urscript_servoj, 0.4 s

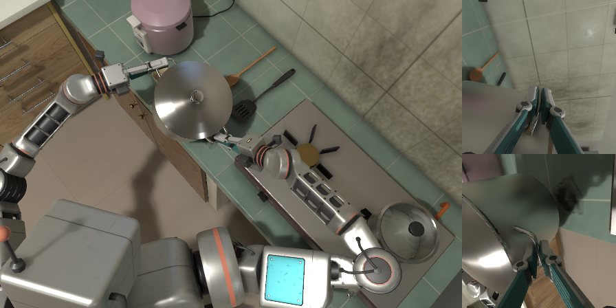R joints 66 122 -44 138 -48 28 54, 510 -372 171, 66 51 -56, -51 -25 -82, 7. L joints 112 1 -77 56 -48 33 4, 759 -247 281, 19 -98 -10, -33 -16 93, 8. Torso joints 137. Camera 111 -255 1195, 31 -12 -94, -26 -96 4
servoj([1.1433, 2.1288, -0.7614, 2.4116, -0.8440, 0.4827, 0.9379]) # right
rq_move(242) # right
servoj([1.9479, 0.0125, -1.3494, 0.9847, -0.8418, 0.5773, 0.0727]) # left
rq_move(241) # left
set_torso([0.137])

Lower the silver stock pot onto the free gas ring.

servoj([1.2813, 2.1826, -0.6669, 2.3539, -0.7739, 0.6988, 0.9058]) # right
rq_move(255) # right
servoj([1.8972, 0.0121, -1.3142, 0.9870, -0.7571, 0.5630, 0.2018]) # left
rq_move(255) # left
set_torso([0.138])
